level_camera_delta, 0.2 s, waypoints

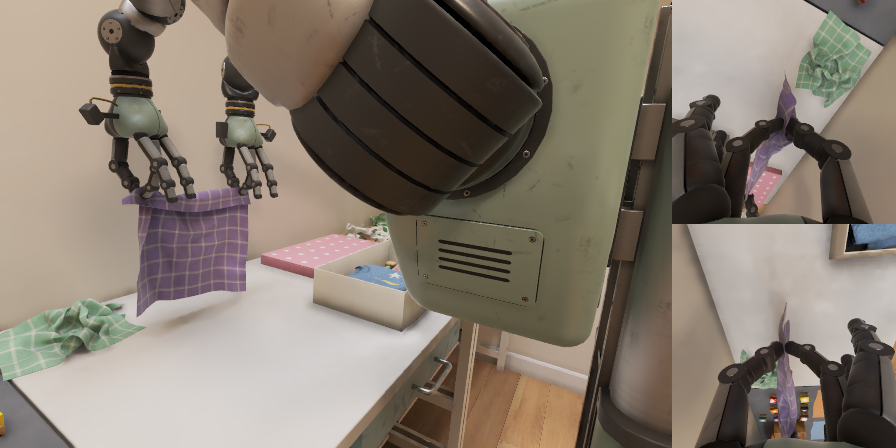R -203 90 800, -1 100 -1, 84 0 -55, 0, tips 0 -9 145, 23 78 145, 0 8 147, -23 77 145. L -321 81 622, 3 100 3, -96 2 27, 0, tips 0 10 145, 23 -78 145, 0 -6 147, -23 -78 145. Base. Camera 352, 1 19 98, 100 -5 0

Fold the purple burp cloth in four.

R503500503500500500500t500515492i500500500m500477488r500500500 L503499503500500500501t500485493i500499500m500524487r500500500 B500499500
